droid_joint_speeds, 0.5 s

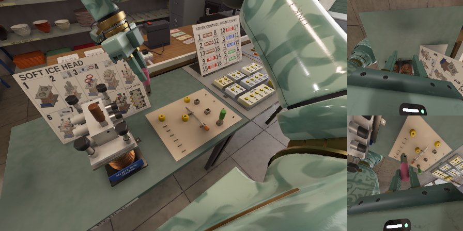R joints 129 17 -115 76 -106 133 -44, 496 -160 291, -27 -27 -92, 72 -70 0, 21. L joints 128 43 -113 86 -104 109 78, 538 276 271, -1 -1 -100, 96 -27 -1, 41. Torso joints 293. Base. Camera 149 -42 518, 54 -35 -76, -54 -84 0

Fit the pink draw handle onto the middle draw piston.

[0.09, -0.64, 0.00, -0.60, 0.13, 0.29, -0.16, 1.00, 0.00, 0.00, 0.00, 0.00, 0.00, 0.00, 0.00, 0.63, 0.000, 0.000, 0.000, 0.000]
